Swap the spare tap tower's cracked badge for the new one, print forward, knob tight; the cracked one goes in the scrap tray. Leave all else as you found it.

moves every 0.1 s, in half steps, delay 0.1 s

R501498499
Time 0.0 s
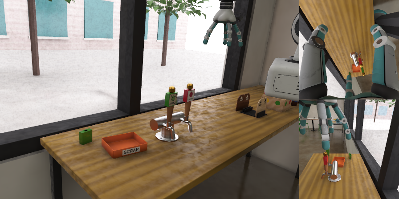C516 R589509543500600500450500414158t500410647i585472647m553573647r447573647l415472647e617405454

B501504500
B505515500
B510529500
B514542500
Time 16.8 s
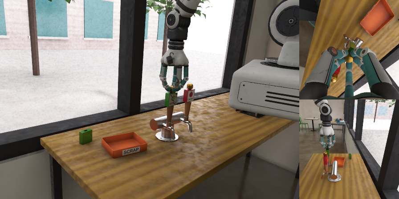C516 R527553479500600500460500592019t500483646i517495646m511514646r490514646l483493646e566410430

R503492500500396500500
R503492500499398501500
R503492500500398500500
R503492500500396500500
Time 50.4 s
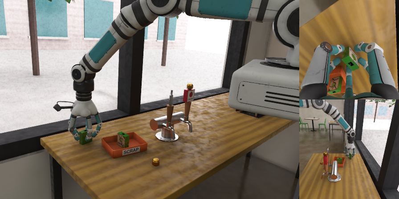C516 R442605474500600500562500578050t500468647i531490647m520527647r480527646l470490647e512477439

Rt500511500i488504500m500500499r507490500l511503500
Rt500502500i489504500m501502499r500501500l510503500
Rt500504498i498501498m495495497r504497497l502500498
Rt500505495i496501495m489487494r506494494l504501495
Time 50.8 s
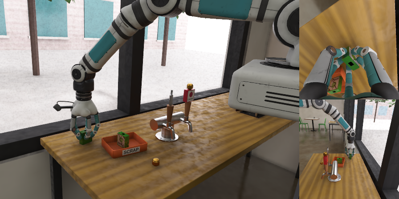C516 R442605474500600500562500578037t500477648i519494647m519524647r484520648l482494647e512477439

Rt500507495i494501494m487485493r509490493l506502494
Rt500507496i494502496m490489494
Ri496501498m491492495r510493495l505502497
hold
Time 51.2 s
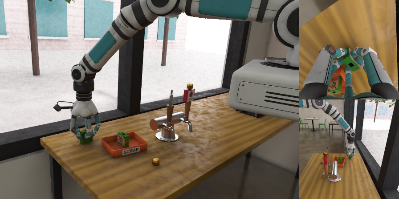C516 R442606474500600500562500578032t500478645i517495644m516519646r484519645l483494644e512477439

Rm490493495
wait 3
Ri496500498m489494495r511494495l505501498
hold
hold
R503476500500494500500
R504454501500484500500t500507497i497499499m488494495
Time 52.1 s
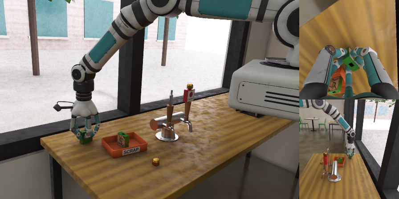C516 R442606474500600500562500578032t500478646i517494644m516519646r484519645l484495644e512477439

R510432502501464501500
R521418502500444500500
R537408503500432500500
R552410505499428499500m487494495r512494495l504500498
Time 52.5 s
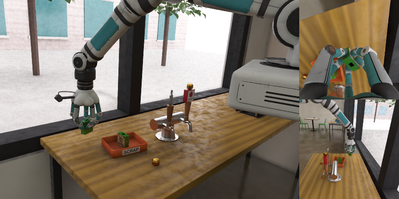C516 R444592474500600500539500592032t500478646i517494644m516519646r484519645l484494644e515464438

R565418507499426499500
R572428508499426499500
R581434508500426500500m486494494
R585438507500424500500
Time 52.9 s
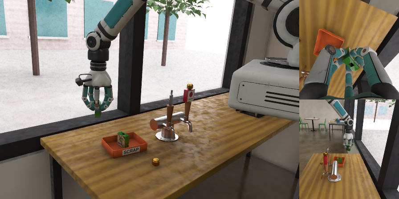C516 R457574475500600500484500599032t500478646i517494644m516519646r484519646l484494644e525444437

R586440508499424499500
R586442508499426499500
R586444508500426497500i497499499r513494494
R586444508500426497500
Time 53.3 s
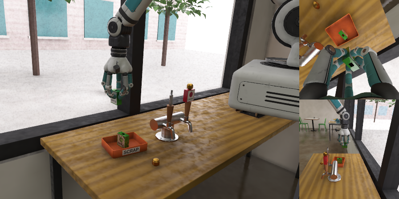C516 R476561476499600500433500574032t500478646i517494644m516519646r484519646l483494644e538428435

R588444507500426500500
R589446508500424500500
R590450510500424497500
R592454508500426497500
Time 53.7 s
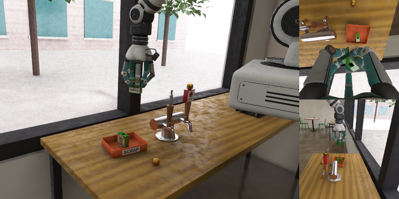C516 R495549478499600500403499525032t500478646i517494644m516519646r484519646l483494644e553416431

R595460508499426499500
R596466510500426500500
R592482508500430500500
R581496505500438497500
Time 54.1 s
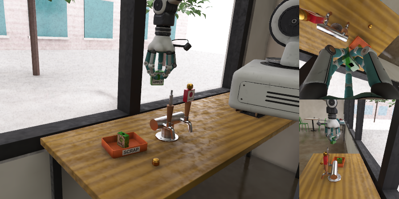C516 R516541480499600500405499469032t500478646i517494644m516519646r484519646l483494644e567408426

R554514504500454497500t500508496m486494493l503499498
R525524503500470500500
R510518502500486500500
hold
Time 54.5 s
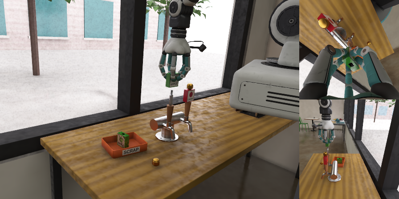C516 R528543480500600500423500437032t500478646i517494644m516519646r484519646l483494644e571407425

hold
hold
hold
hold
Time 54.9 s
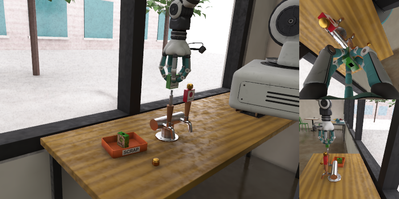C516 R528544481500600500423500436032t500478645i517494644m516519646r484519646l483494644e571407426

hold
R501500499
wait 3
R504498499500498500500
R504502499500494500500
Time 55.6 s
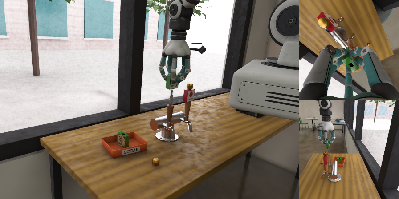C516 R528544480500600500424500436032t500478645i517494644m516519646r484519646l483494644e571407426

R503506500
R503510500500498500500i498498499l503500499
R503510500
R501508499
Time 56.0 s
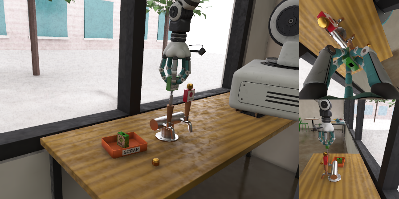C516 R529546480500600500425500433031t500478645i517494644m516519646r484519646l483494644e570407427

R501508499
R501508499
R503510500
R503510500
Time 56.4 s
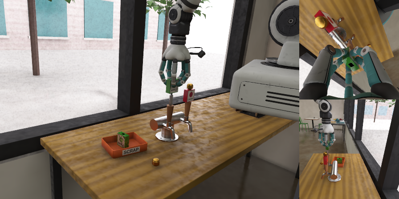C516 R529549480500600500425500433032t500478645i517493644m516519646r484519646l483494644e569408428

R503508500
R501508499
R501508499
R501508499
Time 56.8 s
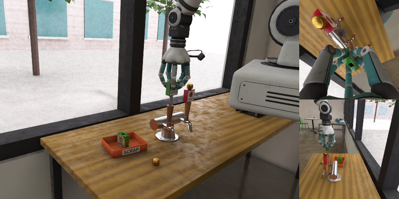C516 R529551480500600500425500433032t500478645i517493644m516519646r484519646l483494644e568409430

R503510500
R503510500i498500499
R503508500
R504508499
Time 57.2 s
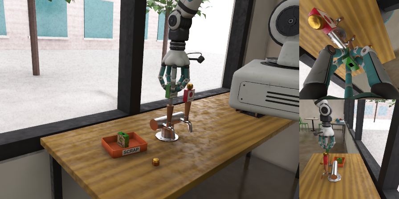C516 R529554480500600500425500433032t500478645i517493644m516519646r484519646l483494644e567410431

R504510499
R501510499
R501508499
R503508500
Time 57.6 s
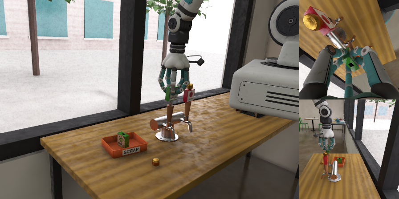C516 R529556480500600500425500433032t500478645i517494644m516519646r484519646l483494644e565411433

R503508500
R503508500
R501510499
R501510499
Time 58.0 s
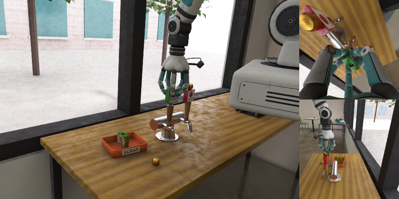C516 R529559480500600500425500433032t500478645i517494644m516519646r484519646l483494644e564412434

R503508500
R503508500
R503508500
R503508500
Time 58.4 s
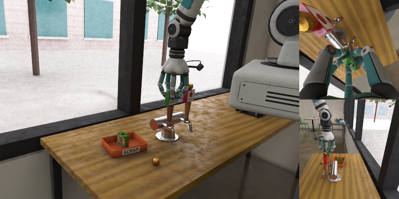C516 R529561480500600500425500433032t500478645i517494644m516519646r484519646l483494644e563413436

hold
R501500499
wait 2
Rt500506497i499500500m492495496r508495496l502500499
R503500500500498500500t500502499m497499499r503499499l501500500
Rt500499500i501500500m500501500r500501500l499500500
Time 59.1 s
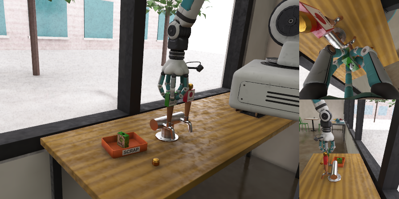C516 R529562480500600500425500433031t500478646i517494644m516519646r484519646l483494644e563414437

R501500499500498500500r500501500
Rt500499500i501499500m500501500r500501500l499499500
R501500499500498500500t500499500i502499500m500501500r500501500l499499500
Rt500496500i504498500m502503500r499503500l497499500
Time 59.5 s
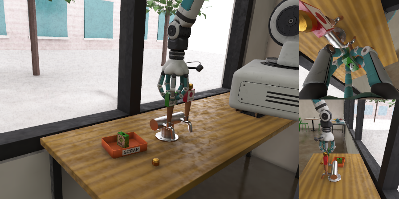C516 R529562480500600500426500432035t500476646i518494644m517520646r482520646l482494644e563414437

R503498500500498500500t500492500i509497501m504508500r497508500l490497501
R503486500t500489501i513496502m507513501r494513501l486496502
R501468499t500491501i512497502m505509501r495510501l487496502
R500446492501496501500i509498501m502504500r498505500l491497501
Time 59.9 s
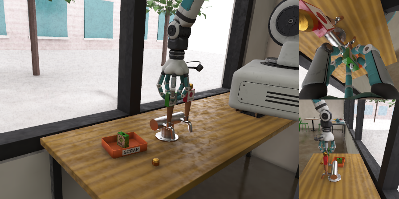C516 R529561481500600500427500431049t500469646i526491645m520526646r480526646l474491645e563413436

R496432479500492500500t500497500m499500500r501500500
R485446447500486500500
R473474418500478500500
R467508406500476500500l499500500
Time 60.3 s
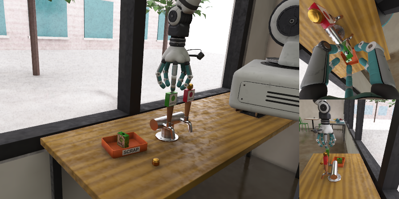C516 R527549475500600500432500427059t500463647i534489646m522530646r478531646l466488646e569408426

R469536410500476500500
R474562422497476500500
R480578433497476500500
R482588445499476501500
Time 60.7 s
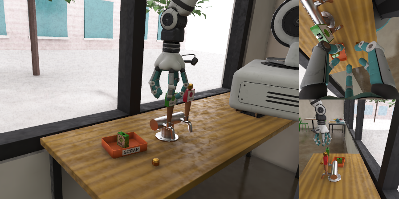C516 R519556455500600501447501415058t500463646i535489646m522530646r478530646l465488646e563408421

R484592452499474501500
R486596457499476501500
R489598463500476503500
R493598470501476501500
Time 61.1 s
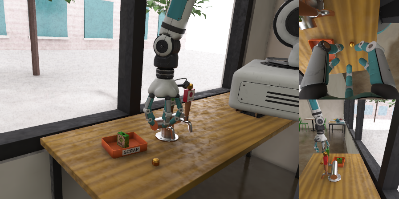C516 R515577444501600500464500407058t500463646i535489646m522530646r478530646l465488646e545418427

R496592479500478500500
R499576487499482501500
R501556496500486503500
R504528499
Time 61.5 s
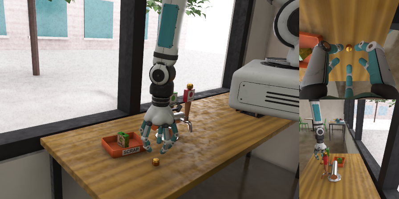C516 R513597439501600500480500402058t500463646i535489646m522530646r479530646l465488646e529434431

hold
R503498500
hold
R501502501t500501500i499500500m499499500r500499500l501501500
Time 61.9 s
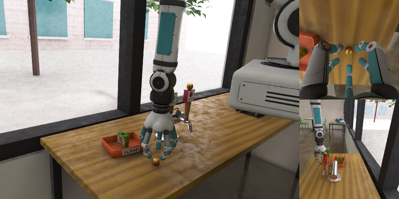C516 R514601438500600500483500402058t500463646i535489646m522530646r479530646l465488646e527438432

R501518501t500505500i496501500m498496500r502496500l504502500
R501534501
R501538501t500505500i496501500m497496500r503496500l504501500
R501534501t500504500i496501500m497497500r503496500l505501500
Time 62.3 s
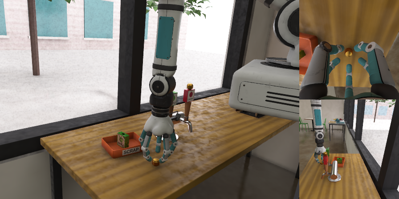C516 R513605439500600500483500402052t500467646i532489646m520528646r480528646l467490646e524442433

R503520500t500501500i499500500m499499500r501499500l501500500
R503504500t500504498i495502498m497495498r504495498l506502498
Rt500501500i500501500m500499500r501499500l501500500
Ri500501500m499499500l501500500
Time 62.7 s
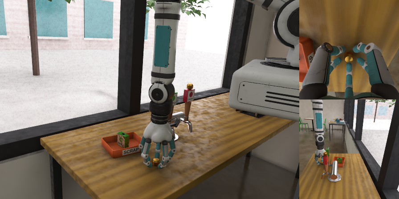C516 R513610439500600500482500402044t500470646i529490646m518525646r482524646l471491646e522446435

Rt500499501i501500501m501501501
Rt500503501i497500501m498498501r502498501l503501501
Rt500504500m498497500r503497500
Rt500505500i496501500m497496500r503496500l504501500
Rt500505500i495502500m497496500r503495500l505502500
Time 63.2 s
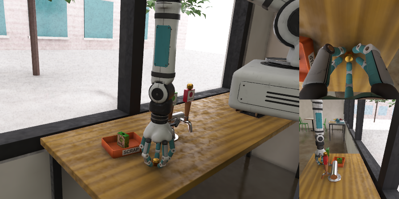C516 R513610439500600500483500402037t500474647i526491647m516522647r485522647l474491647e522446435

Rt500505500i495502500m497496500r503496500l505502500
Rt500505500i495502500m497496500r503496500l505502500
Rt500505500i495502500m497496500r503495500l505502500
Rt500505500i495502500m497496500r503496500l506502500
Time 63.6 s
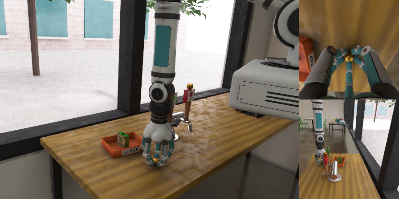C516 R513610439500600500483500402026t500480647i521493647m513518647r488517647l480493647e522446435

Rt500503500i495502500m497496500r503495500l506502500
Rt500502499i499500499m499499499r501498499l502501499
Rt500507496i491503495m494492495r506491494l510503494
Rt500513492i483505489m489485489r511484488l518506488
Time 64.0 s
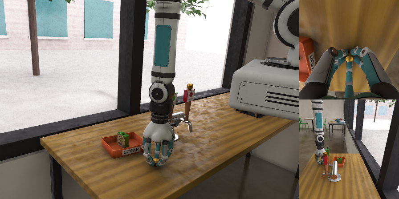C516 R513610439500600500483500402023t500481647i519494647m512516647r489516648l482494648e522446435

Rt500517490i478507486m485481485r514480485l523507485
hold
Rl521508487
Rm486482487
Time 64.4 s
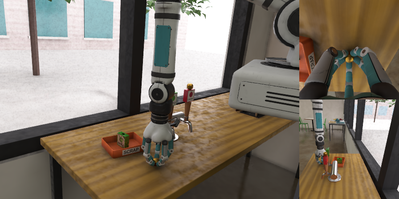C516 R513610439500600500483500402019t500483646i517495646m512515646r490514646l484494646e522446435

hold
hold
R503478500500498500500
R504456501500494500500
R503432506500488500500
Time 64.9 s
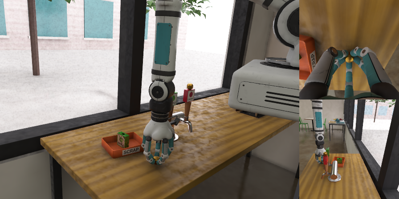C516 R513607439500600500484500401019t500483646i517495646m512515646r490514646l484494646e523444434

R506414511500482500500
R508406520500478500500
R510404527499476499500
R512404536499476499500t500515492i479505488m485483487r514481486l520509487
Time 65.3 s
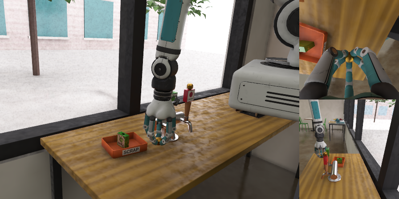C516 R514588442500600500498500400019t500483646i517495646m512515646r490514646l484494646e534429431

R516406540500478500500
R518410547500478500500
R519412551500476500500
R519416557500476500500
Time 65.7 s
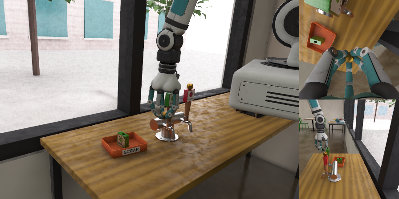C516 R518568451500600500516500401019t500483646i517495646m512515646r490515646l484495646e552414427

R520420561500476500500
R523426567501476499500
R526434572501476499500
R526454575499478499500
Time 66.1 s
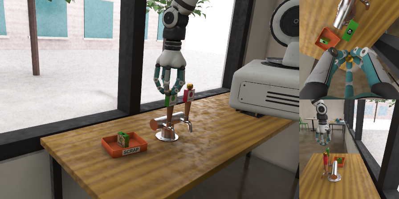C516 R522550465499600500534500406019t500483646i517495646m512515646r490515646l484495646e566407423

R526476572499482499500
R518502550501486499500
R510520524503490500500
R504518507
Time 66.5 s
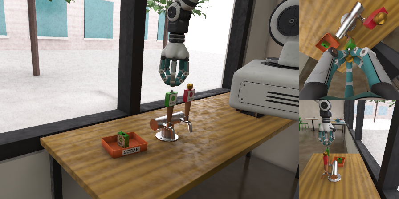C516 R527547478500600500546500411019t500483646i517495646m512515646r490515646l484495646e569408426

R501506501500498500500
R503498500500500500500
hold
Rm484483487l520510487
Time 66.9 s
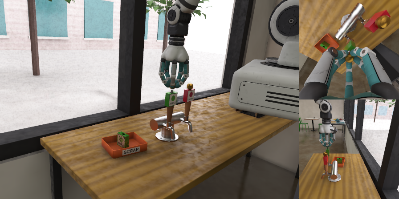C516 R527549479500600500547500412019t500483646i517495646m512515646r490515646l484495646e568409428

hold
R501500499
R500504500
R500508500
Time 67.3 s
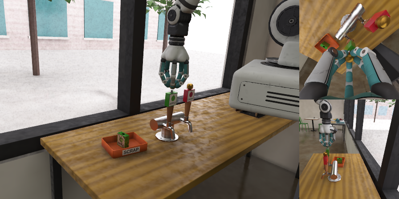C516 R527549479500600500547500412020t500483646i517495646m512515646r490515647l483495646e568408428

R501510499
R501510499
R501510499
R503508500m483483486r514480485l520509487
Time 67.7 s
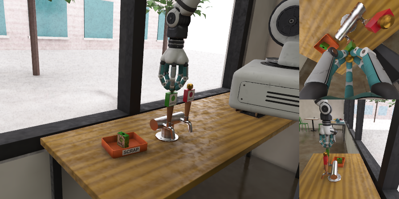C516 R527552479500600500547500412020t500483646i517495646m512515646r490515647l483495646e567409430

R503508500
R501498499
hold
hold
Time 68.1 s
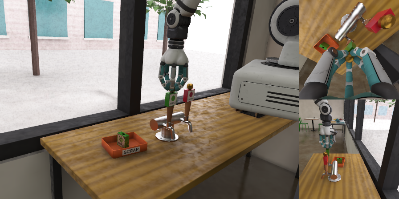C516 R527552479500600500547500412019t500483646i517495646m512515646r490515646l483495646e567410430

hold
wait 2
R501498499500514500500t500517490i476507485m481481483r516478482l524510484
R503498497500532500500t500519488i474508482m479479480r517476479l526510481
R503498497500560500500r517475479
